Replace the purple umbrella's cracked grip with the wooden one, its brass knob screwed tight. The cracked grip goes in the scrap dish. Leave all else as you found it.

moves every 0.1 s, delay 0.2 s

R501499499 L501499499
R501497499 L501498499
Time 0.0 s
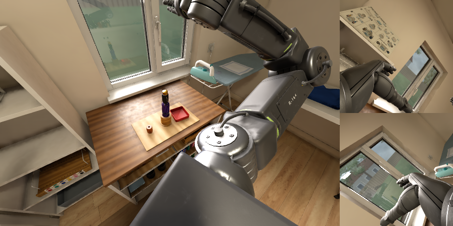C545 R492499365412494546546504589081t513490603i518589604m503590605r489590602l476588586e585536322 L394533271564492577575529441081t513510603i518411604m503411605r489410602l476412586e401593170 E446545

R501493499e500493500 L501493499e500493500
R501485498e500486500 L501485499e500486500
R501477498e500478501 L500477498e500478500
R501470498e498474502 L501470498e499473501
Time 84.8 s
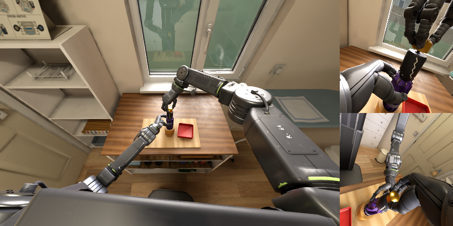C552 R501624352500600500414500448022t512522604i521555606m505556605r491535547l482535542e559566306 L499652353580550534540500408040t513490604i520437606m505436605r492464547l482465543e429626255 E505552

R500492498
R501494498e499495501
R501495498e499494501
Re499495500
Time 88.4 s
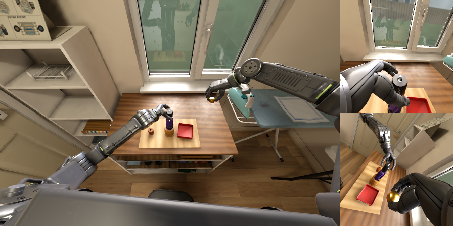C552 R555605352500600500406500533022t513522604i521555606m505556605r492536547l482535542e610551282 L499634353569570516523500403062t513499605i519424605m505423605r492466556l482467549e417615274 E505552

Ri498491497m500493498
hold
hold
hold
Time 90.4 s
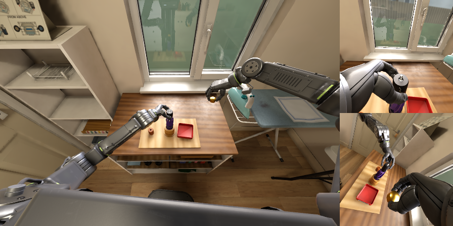C552 R555605353499600500406499534022t513522604i520555605m505556605r492536547l482535542e610551281 L499634353569571516523500403043t513490605i520435606m505434605r492466556l483467550e417614274 E505552

Lt500495500i500507500m500505500
L499500499t500501500i500502499m500505500
Lm500503500
L499499499t500491499i499507498m500503499r500500499l500500499
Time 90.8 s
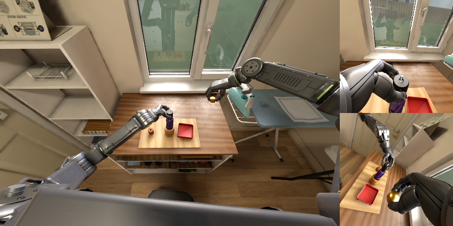C552 R555605353499600500406499534022t513522604i520555605m505556605r492536547l482535542e610551281 L499634353569571516523500403034t513487605i520441606m505440606r492466556l483467550e417614274 E505552

L499498499t501482497i499511498m500505498r500500497l500500498
L500496499t501476495i498513497m500508496
L500492499l500500498
L500488499t503478495i498513497m499509497r500500498l501500498
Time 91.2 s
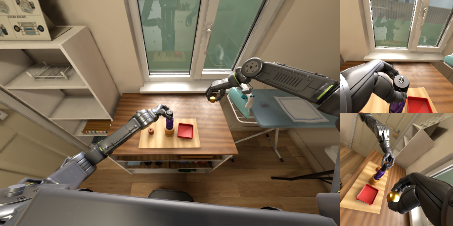C552 R555605353499600500406499534022t513522604i520555605m505556605r492536547l482535542e611551281 L499634353569571516523500403032t512487605i520443606m505442605r492466555l482467549e417614274 E505552

L499482499r500500498
L499476499r500500498l500500498
L499470499
L500468499i498514496r500500498l500500498
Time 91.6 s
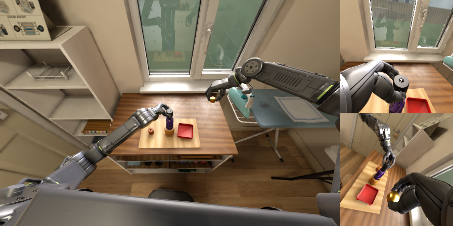C552 R555605353499600500406499534022t513522604i520555605m505556605r492536547l482535542e610551281 L499631353569571516523500403031t512486604i520443606m505442605r492466552l483467547e417614274 E505552

L500469499
L500473499m500508497r500500498l500499498
L499479499e498493511
L499485499
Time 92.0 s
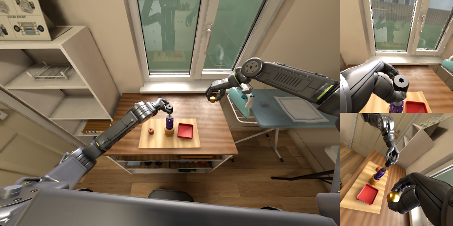C552 R555605353499600500406499534022t513522604i520555605m505556605r492536547l482535542e611551281 L499620353569571516523500403031t512486604i520442606m505443605r492466550l482467545e416611278 E505552

Lr499499499l500499499
L500496499
Rt501514496
L500499498
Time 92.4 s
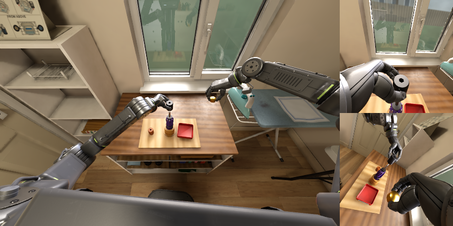C552 R555604353499600500406499534022t513522604i520555605m505556605r492536547l482535542e611550281 L499615353569571516523500403031t512486604i520442606m505443605r492466548l482466543e416609280 E505552

Lr500499499
hold
L506500499500499500500
L517502498500497500500
L534506498500494500500
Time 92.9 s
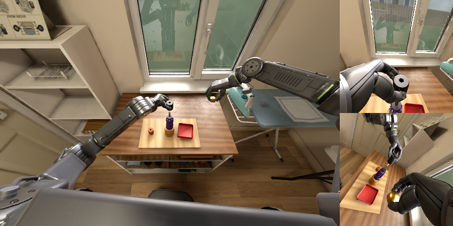C552 R555604353499600500406499534022t512521604i520555605m505556605r492536547l482535542e611550281 L499614353569571516523500403031t512486604i520442606m505443605r491465547l482465543e416609281 E505552

L549511497500491500500
L557519497500489500500e561517503
L557530496499487500500e561516498
L548542496500486500500
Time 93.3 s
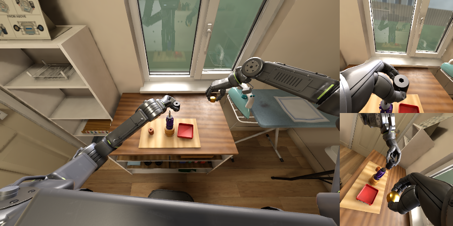C552 R555604353500600500406500534022t512521604i520555605m505556605r492536547l482535542e611550281 L513618353567571522531499405031t512486604i520442606m505443605r491465547l482465543e431615282 E505552

L537552496500485500500
L525559496500486500500
L514564496500487500500e530511480
L508567497500488500500e524508482
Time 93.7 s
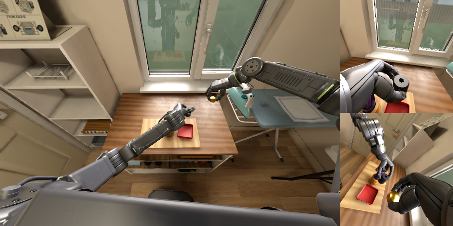C552 R555604353499600500406499534022t512521604i520555605m505556605r492536547l482535542e610550281 L526631352563571531545499410031t512486604i520442606m505443605r491465547l482465543e444619279 E505552

L504568498501488500500e524505485
L503564497500489500500t504479495r500499500e523501492
L502556497500491500500e519497502
L501544497500493500500e513493510
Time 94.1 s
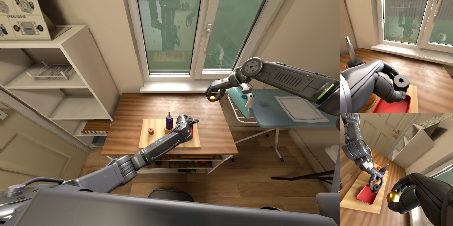C552 R555604353499600500406499534022t512521604i520555605m505556605r492536547l482535542e610550281 L530656352558571540558499419031t512486604i520442606m505443605r491465547l482465543e456622272 E505552

L499532499500494500500e510492514
L499520500e507493512
Le504496508
hold
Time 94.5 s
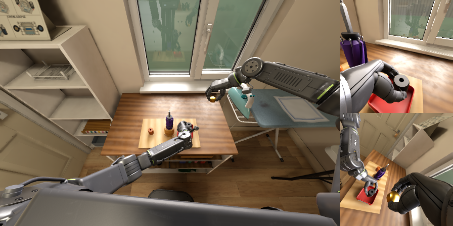C552 R555604353499600500406499534022t512521604i520555605m505556605r492536547l482535542e610550281 L530669352554571545564499423031t513486604i520442606m505443605r492464547l482465543e459620275 E505552

hold
hold
L499503499
L499507499e503496505
L499513499e505494508
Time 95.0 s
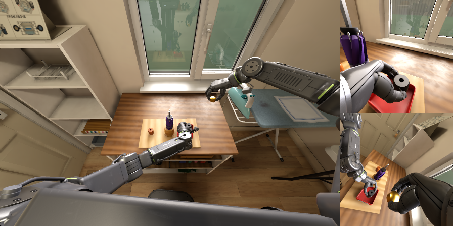C552 R555604353499600500406499534022t512521604i520555605m505556605r492536547l482535542e610550281 L530670352554571545564499423031t513486604i520442606m505443605r492464547l482465543e460620276 E505552

L498517499e506493510
L498518498e507494508
L498516499t501479495e508494507
L498513499e508495506
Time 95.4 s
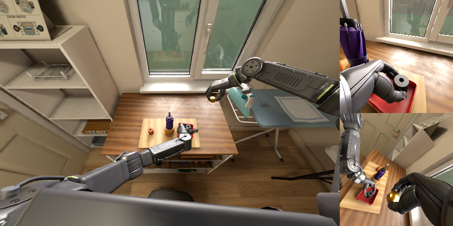C552 R555604353499600500406499534022t512521604i520555605m505556605r492536547l482535542e610550281 L530675352554571545564499423031t513486604i520442606m505443605r492464547l482465543e461618277 E505552

L498510499e507495505
L499506499e506496505
L499504499e505496505
Le503497504
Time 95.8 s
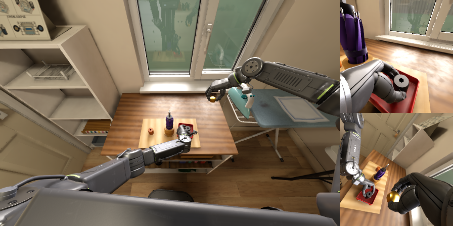C552 R555604353499600500406499534022t512521604i520555605m505556605r492536547l482535542e610550281 L530680352554571545564499423031t512486604i520442606m505443605r492464547l482465543e463617279 E505552

hold
hold
hold
Lt502484497i498511497m500506498
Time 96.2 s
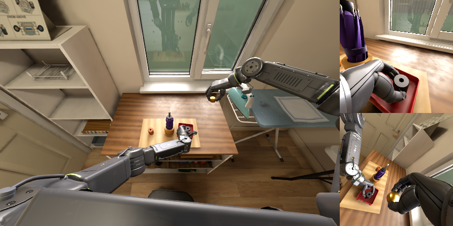C552 R555604353499600500406499534022t512521604i520555605m505556605r492536547l482535542e610550281 L530680352554571545564499423031t512486604i520443606m505443605r492464547l482465543e463616281 E505552

Lt501495499i499504499m500502499
Lt500501500i500499500m500499500
Lt500501500i500498500
Lt500501500i500498500m500498500e502498504
Lt500501500i500498500m500497500
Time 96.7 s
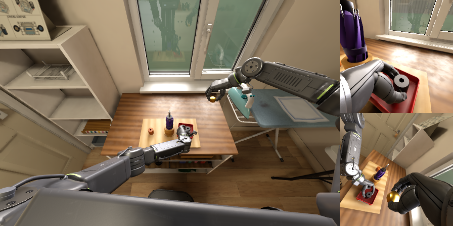C552 R555605353499600500406499534022t512521604i520555605m505556605r492536547l482535542e610551281 L530680352554571544564499423034t513488604i520441606m505442605r492464547l482465543e463616280 E505552

Lt500505500i500494500m500493500r500501501l500500501
Lt500509500i500487499m500488500r500501504l501502502
Lt500512500i500484499m500485500r500501503l500502504
Lt500507500r500501505l500501503
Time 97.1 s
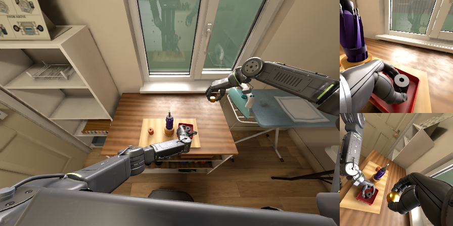C552 R555604353499600500406499534022t512521604i520555605m505556605r492536547l482535542e610550281 L530680352554571545564499423042t512491604i520437606m505436605r492465548l482465543e463615281 E505552

Lt500502500i499495500r500501504
Lt500499500r500501504l500500501
L498498498r500500502l500500501
L495493496t500499500
